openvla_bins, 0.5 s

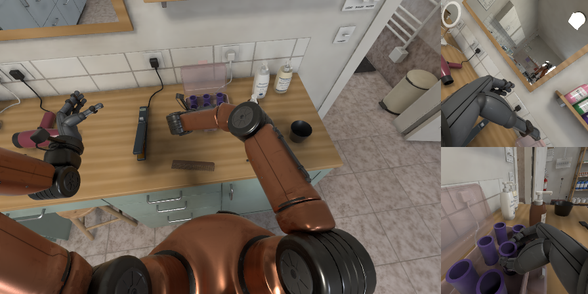R -59 -174 886, -8 -37 93, 99 -9 4, 28, tips 13 19 105, 18 60 106, 3 59 106, -10 53 102. L -341 -119 523, 53 -78 33, 83 38 -41, 81, tips 13 10 103, 18 -89 104, 3 -89 105, -11 -90 102. Camera 756, 0 -52 -85

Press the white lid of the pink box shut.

128 128 128 128 128 128 129 128 122 128 128 134 128 128 133 128 128 138 128 128 128 128 128 128 128 255 128 128 128 128 128 128 128 128 128 128 128 128
